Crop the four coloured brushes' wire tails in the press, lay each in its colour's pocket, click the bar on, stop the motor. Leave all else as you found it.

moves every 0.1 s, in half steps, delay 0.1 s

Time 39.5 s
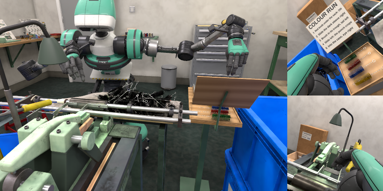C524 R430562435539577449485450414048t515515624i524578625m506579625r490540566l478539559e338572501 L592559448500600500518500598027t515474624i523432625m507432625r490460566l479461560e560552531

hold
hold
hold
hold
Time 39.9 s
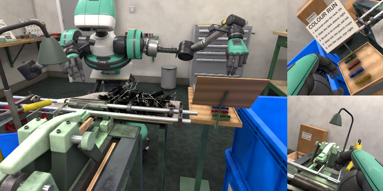C524 R430562435539577449485450414048t515515624i524578625m506579625r490540566l478539559e338572501 L592559448500600500518500598027t515474624i523432625m507432625r490460566l479461560e560552531

hold
hold
hold
hold
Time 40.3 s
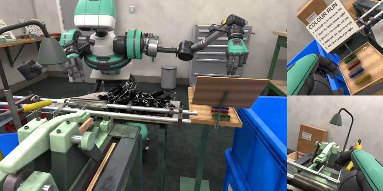C524 R430562435539577449485450414048t515515624i524578625m506579625r490540566l478539559e338572501 L592559448500600500518500598027t515474624i523432625m507432625r490460566l479461560e560552531

hold
hold
hold
hold
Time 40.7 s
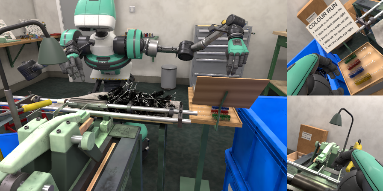C524 R430562435539577449485450414048t515515624i524578625m506579625r490540566l478539559e338572501 L592559448500600500518500598027t515474624i523432625m507432625r490460566l479461560e560552531

hold
hold
hold
hold
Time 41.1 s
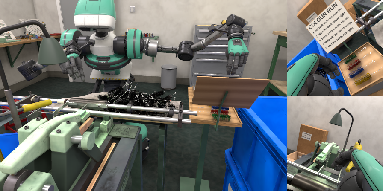C524 R430562435539577449485450414048t515515624i524578625m506579625r490540566l478539559e338572501 L592559448500600500518500598027t515474624i523432625m507432625r490460566l479461560e560552531

hold
hold
hold
hold
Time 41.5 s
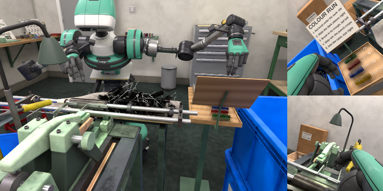C524 R430562435539577449485450414048t515515624i524578625m506579625r490540566l478539559e338572501 L592559448500600500518500598027t515474624i523432625m507432625r490460566l479461560e560552531

hold
hold
hold
hold
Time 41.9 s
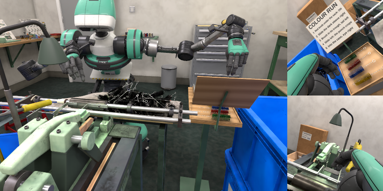C524 R430562435539577449485450414048t515515624i524578625m506579625r490540566l478539559e338572501 L592559448500600500518500598027t515474624i523432625m507432625r490460566l479461560e560552531

hold
hold
hold
hold
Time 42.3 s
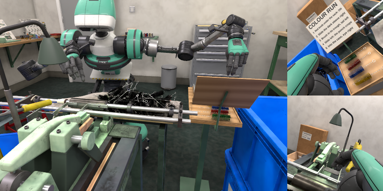C524 R430562435539577449485450414048t515515624i524578625m506579625r490540566l478539559e338572501 L592559448500600500518500598027t515474624i523432625m507432625r490460566l479461560e560552531

hold
hold
hold
hold
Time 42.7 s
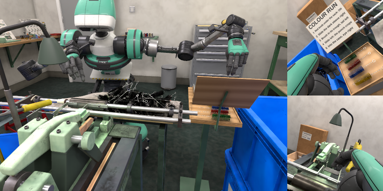C524 R430562435539577449485450414048t515515624i524578625m506579625r490540566l478539559e338572501 L592559448500600500518500598027t515474624i523432625m507432625r490460566l479461560e560552531

hold
hold
hold
hold
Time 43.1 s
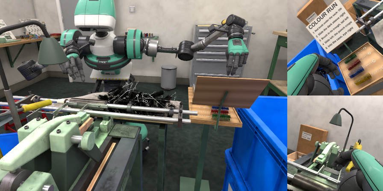C524 R430562435539577449485450414048t515515624i524578625m506579625r490540566l478539559e338572501 L592559448500600500518500598027t515474624i523432625m507432625r490460566l479461560e560552531

hold
hold
hold
hold
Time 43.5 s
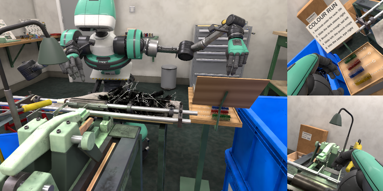C524 R430562435539577449485450414048t515515624i524578625m506579625r490540566l478539559e338572501 L592559448500600500518500598027t515474624i523432625m507432625r490460566l479461560e560552531

hold
hold
hold
hold
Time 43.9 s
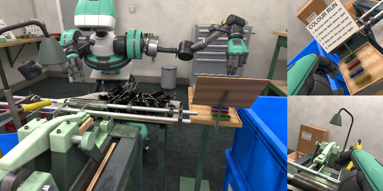C524 R430562435539577449485450414048t515515624i524578625m506579625r490540566l478539559e338572501 L592559448500600500518500598027t515474624i523432625m507432625r490460566l479461560e560552531

hold
hold
hold
hold
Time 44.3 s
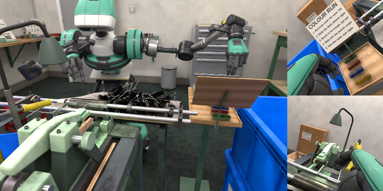C524 R430562435539577449485450414048t515515624i524578625m506579625r490540566l478539559e338572501 L592559448500600500518500598027t515474624i523432625m507432625r490460566l479461560e560552531

hold
hold
hold
hold
